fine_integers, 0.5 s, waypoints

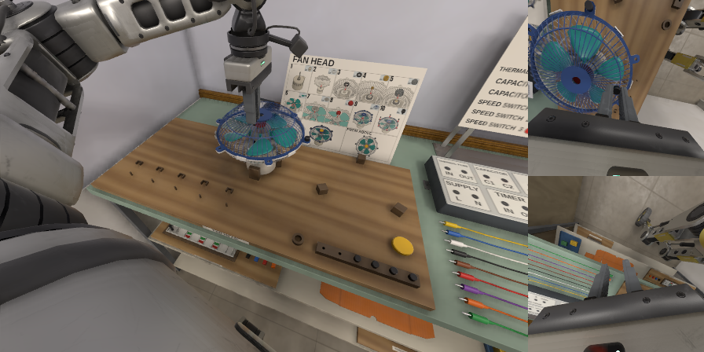R 209 -366 262, 1 -1 -100, -76 65 -1, 25. L 427 272 250, 0 -1 -100, -98 -21 0, 12. Base. Head 32 47. Camera 107 43 477, 58 36 -73, 53 -85 0
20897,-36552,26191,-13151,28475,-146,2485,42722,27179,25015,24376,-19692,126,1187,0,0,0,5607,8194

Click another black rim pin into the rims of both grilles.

20903,-36561,26205,-13152,28478,-153,2485,46764,40788,24790,24233,-19939,50,0,-6,0,-2,5605,8194
